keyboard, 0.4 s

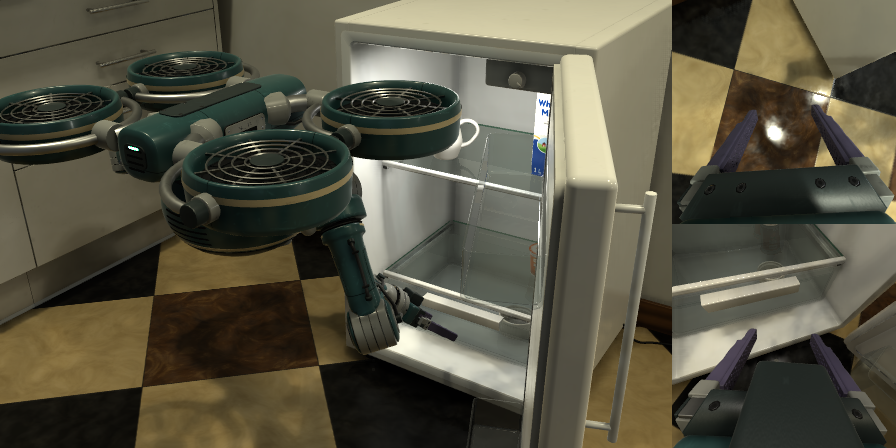R 190 922 1377, 67 64 38, 49 0 -87, 79. L -258 822 1784, 45 89 1, 45 -21 -87, 80. Camera 1149, -2 44 90, 100 4 0

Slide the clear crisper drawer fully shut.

esc
